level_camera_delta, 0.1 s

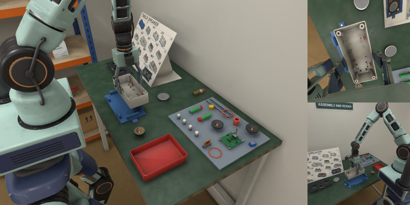R -127 537 809, 0 100 0, 88 -1 48, 89. Base. Camera 635, -2 62 79, 100 3 0

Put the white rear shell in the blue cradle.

R495502498500500500497 B500500500
